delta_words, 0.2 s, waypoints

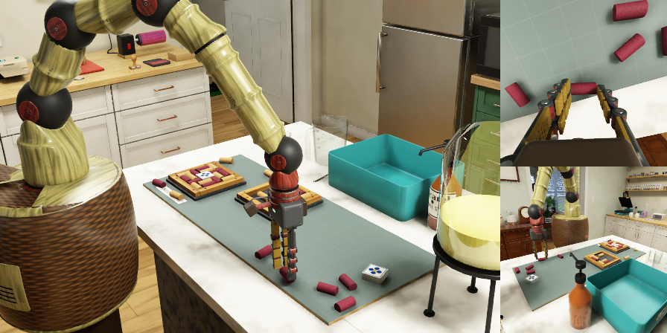R 49 781 1209, 0 100 1, 33 0 -94, 44. Base. Camera 832, -2 40 92, 100 5 0

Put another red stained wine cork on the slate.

R left 1 up 20 away 3 tipaway 0 close 4 B500499500
